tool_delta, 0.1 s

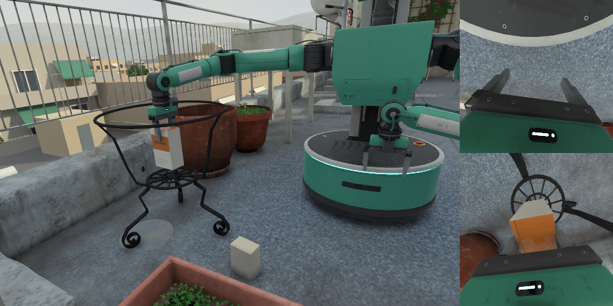R -268 279 1027, 1 100 1, -58 1 -82, 64. L 523 402 867, 0 100 0, 88 0 -48, 110. Camera 693, -2 34 94, 100 5 0

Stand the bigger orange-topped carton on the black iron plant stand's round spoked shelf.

R502500500500500500498 L500500500500500500500
